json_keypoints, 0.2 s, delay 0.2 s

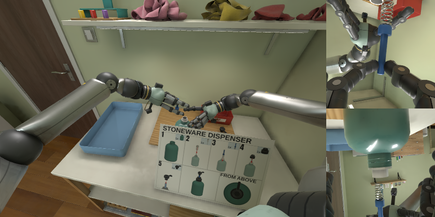R 543 -331 179, 24 87 -42, -96 27 0, 126, tips 0 -76 145, 23 74 146, 0 74 146, -23 70 150. L 570 -259 294, -5 -90 -43, 100 -3 -4, 5, tips 0 13 144, 23 -78 145, 0 -9 146, -23 -82 144. Base. Head -20 38. Camera 136 -32 623, 74 -27 -62, -34 -94 0
{"right": {"points": [514.4, -435.9, 229.6, 613.7, -350.6, 178.7, 473.0, -311.5, 179.3], "thumb": [0.0, -75.7, 145.0], "index": [23.0, 74.4, 146.5], "middle": [0.0, 74.3, 146.4], "ring": [-23.0, 69.8, 150.1]}, "left": {"points": [575.5, -151.3, 345.5, 582.4, -259.9, 293.4, 557.5, -259.0, 294.3], "thumb": [0.0, 13.2, 144.4], "index": [23.0, -77.9, 144.8], "middle": [0.0, -9.5, 146.3], "ring": [-23.0, -82.0, 143.7]}, "base": [0.0, 0.0, 0.000], "head": [-0.350, 0.659]}

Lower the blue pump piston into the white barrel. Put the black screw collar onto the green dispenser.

{"right": {"points": [511.6, -439.3, 235.5, 611.5, -358.4, 178.7, 471.3, -317.3, 178.6], "thumb": [0.0, -75.3, 144.9], "index": [23.0, 74.3, 146.1], "middle": [0.0, 73.6, 145.9], "ring": [-23.0, 75.4, 146.5]}, "left": {"points": [556.9, -191.8, 338.2, 561.6, -300.3, 286.2, 541.6, -299.7, 287.0], "thumb": [0.0, 5.5, 141.6], "index": [23.0, -78.0, 144.7], "middle": [0.0, 3.3, 141.4], "ring": [-23.0, -81.6, 143.8]}, "head": [-0.347, 0.661]}
